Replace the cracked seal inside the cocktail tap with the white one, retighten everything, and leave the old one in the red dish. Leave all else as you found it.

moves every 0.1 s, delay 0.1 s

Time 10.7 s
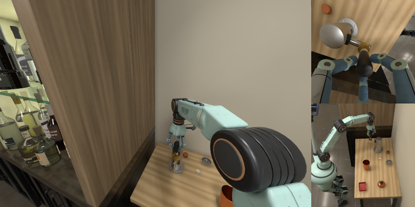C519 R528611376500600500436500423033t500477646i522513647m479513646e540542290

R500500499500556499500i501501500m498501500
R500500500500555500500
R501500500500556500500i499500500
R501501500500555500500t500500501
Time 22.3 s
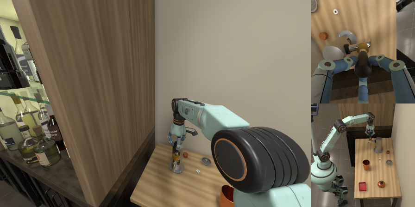C519 R528610375500600500421500438024t500480646i517510646m482510645e541541290

R500499500500445500500
R500499500500448500500i484488491
R500499500500456500500
R500499500500473500500
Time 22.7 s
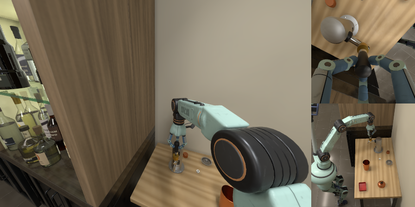C519 R528610375500600500486500401024t500480646i517510646m482510645e540541290

Rt500512495i487489492m514492493
Rt500510496i489491494m511494495
hold
Rt500508497i492493496m508495496
R500499500500505500500t500503499i497498499m503498499
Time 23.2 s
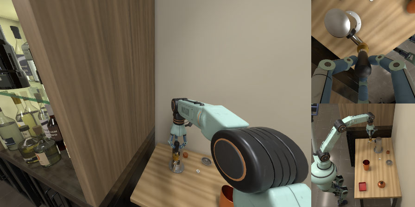C519 R528610375500600500494500400025t500479646i517510646m482510646e540541290

R500499500500513500500t500499500i501500500m499500500
R500500500500530500500t500497500i502502500m497501500
R500500500500547500500t500496500i503503500m496502500
R500500500500553500500
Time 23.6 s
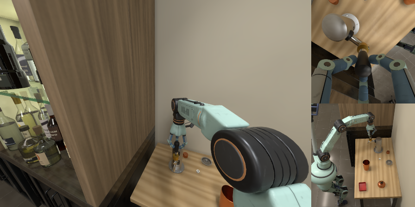C519 R528610375500600500462500408029t500477646i519511646m480512646e540541290

R500500500500555500500i503502500m498501500
R500500500500556499500t500498500m498501500
R500500500500556499500i502501500
R500500500500556500500
